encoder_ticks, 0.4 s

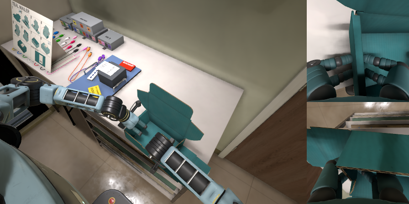R joints 62 32 -94 111 -140 84 172, 432 -81 891, 35 -8 -93, -2 99 -10, 0, tips 18 -8 129, 19 4 127, -19 3 129, -19 -10 130. L joints 41 49 -71 115 -139 62 -29, 451 116 884, 36 -25 -90, -12 -97 22, 14, tips 18 15 107, 19 -15 105, -19 -15 105, -19 20 109. Torso joints 784. Base. Camera 177 -160 1591, 49 36 -80, 62 -78 3
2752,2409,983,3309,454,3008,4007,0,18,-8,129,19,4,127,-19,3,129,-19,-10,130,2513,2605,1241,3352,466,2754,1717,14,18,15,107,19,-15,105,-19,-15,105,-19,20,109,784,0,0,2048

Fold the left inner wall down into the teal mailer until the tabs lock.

2746,2409,976,3304,445,2999,4008,0,18,13,116,19,-24,106,-19,-31,102,-19,26,104,2487,2675,1265,3330,632,2572,1568,0,18,6,100,19,-1,95,-19,-2,95,-19,4,97,784,0,0,2048
